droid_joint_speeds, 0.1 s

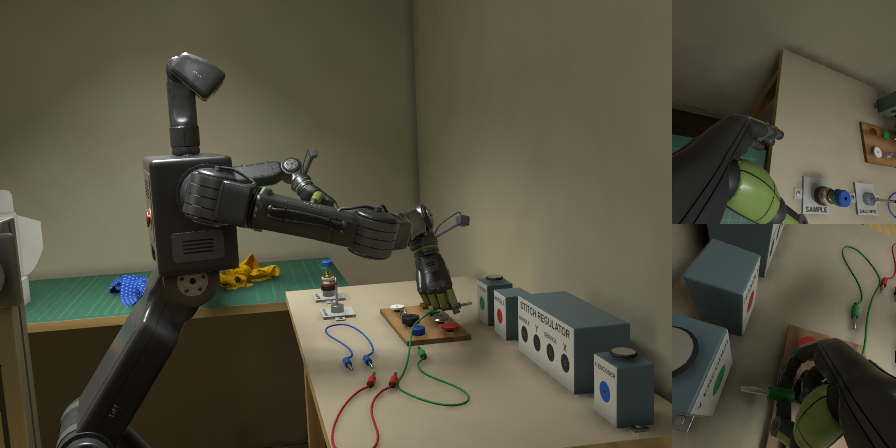R joints 73 22 -82 76 -126 107 -12, 567 -180 32, 34 10 -94, -35 -91 -23, 1, tips 16 35 106, 22 57 107, 6 45 62, -10 43 55, -23 42 50. L joints 52 82 -48 88 126 -70 31, 444 366 193, -24 -83 -51, -88 -3 47, 96, tips 15 12 123, 21 -106 124, 4 -106 125, -13 -107 122, -28 -104 102. Torso joints 431. Base. Camera -143 -1599 471, 30 94 -14, 95 -31 -5

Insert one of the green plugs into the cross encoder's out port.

[0.15, -0.11, -0.18, -0.29, 0.22, -0.04, 0.00, 1.00, 0.000, 0.000, 0.000, 0.000, 0.000, 0.000, 0.000, 0.000, 0.000, 0.000, 0.000, 0.000, 0.000, 0.000, 0.000, 0.00, 0.00, 0.00, 0.00, 0.00, 0.00, 0.00, 0.00, 0.000, 0.000, 0.000, 0.000, 0.000, 0.000, 0.000, 0.000, 0.000, 0.000, 0.000, 0.000, 0.000, 0.000, 0.000, 0.000, 0.000, 0.000, 0.00]
